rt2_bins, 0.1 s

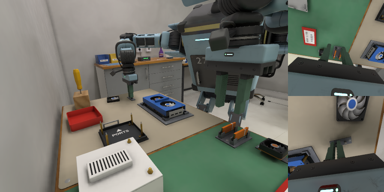R 409 -341 28, 1 0 -100, -35 -94 0, 8. L 578 177 146, 0 -1 -100, -35 -94 1, 33. Base. Camera 912 239 274, -69 -65 -32, -67 74 -6

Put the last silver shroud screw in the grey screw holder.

0 128 128 128 128 128 128 212 128 128 128 128 128 128 178 128 128 128
